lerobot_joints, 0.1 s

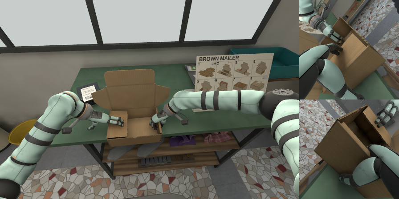R joints 71 50 -87 91 121 -43 -40, 454 -89 853, 0 0 -100, 0 100 0, 6, tips 13 28 104, 18 46 104, 4 47 104. L joints 32 34 -19 103 105 -105 -15, 441 147 910, 6 -1 -100, -4 100 -1, 81, tips 13 31 89, 18 -110 89, 4 -111 91. Torso joints 284. Base. Head -6 41. Camera 118 -7 1413, 69 -8 -72, -11 -99 1
{"right_j1.pos": 71.5, "right_j2.pos": 49.8, "right_j3.pos": -87.1, "right_j4.pos": 91.2, "right_j5.pos": 121.4, "right_j6.pos": -43.5, "right_j7.pos": -40.3, "right_grip.pos": 7, "right_thumb_x.pos": 12.8, "right_thumb_y.pos": 28.2, "right_thumb_z.pos": 104.3, "right_index_x.pos": 17.9, "right_index_y.pos": 45.7, "right_index_z.pos": 103.7, "right_middle_x.pos": 3.6, "right_middle_y.pos": 47.5, "right_middle_z.pos": 103.8, "left_j1.pos": 32.0, "left_j2.pos": 34.1, "left_j3.pos": -18.8, "left_j4.pos": 103.4, "left_j5.pos": 104.6, "left_j6.pos": -105.1, "left_j7.pos": -15.3, "left_grip.pos": 100, "left_thumb_x.pos": 13.0, "left_thumb_y.pos": 31.0, "left_thumb_z.pos": 88.9, "left_index_x.pos": 18.3, "left_index_y.pos": -110.4, "left_index_z.pos": 89.2, "left_middle_x.pos": 3.8, "left_middle_y.pos": -111.0, "left_middle_z.pos": 90.5, "t1.pos": 283.6, "forward.pos": 0.0, "left.pos": 0.0, "turn_left.pos": 0.0, "pan.pos": -6.2, "tilt.pos": 41.4}

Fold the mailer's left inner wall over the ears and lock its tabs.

{"right_j1.pos": 70.6, "right_j2.pos": 49.6, "right_j3.pos": -87.0, "right_j4.pos": 90.6, "right_j5.pos": 121.5, "right_j6.pos": -43.3, "right_j7.pos": -41.3, "right_grip.pos": 3, "right_thumb_x.pos": 12.8, "right_thumb_y.pos": 33.2, "right_thumb_z.pos": 103.3, "right_index_x.pos": 17.9, "right_index_y.pos": 47.4, "right_index_z.pos": 105.1, "right_middle_x.pos": 3.6, "right_middle_y.pos": 49.3, "right_middle_z.pos": 105.1, "left_j1.pos": 32.3, "left_j2.pos": 32.4, "left_j3.pos": -18.7, "left_j4.pos": 98.4, "left_j5.pos": 105.6, "left_j6.pos": -106.2, "left_j7.pos": -17.1, "left_grip.pos": 100, "left_thumb_x.pos": 12.9, "left_thumb_y.pos": 31.2, "left_thumb_z.pos": 88.7, "left_index_x.pos": 18.0, "left_index_y.pos": -109.9, "left_index_z.pos": 89.7, "left_middle_x.pos": 3.4, "left_middle_y.pos": -110.3, "left_middle_z.pos": 91.1, "t1.pos": 282.5, "forward.pos": 0.1, "left.pos": -0.1, "turn_left.pos": 0.0, "pan.pos": -6.2, "tilt.pos": 41.4}
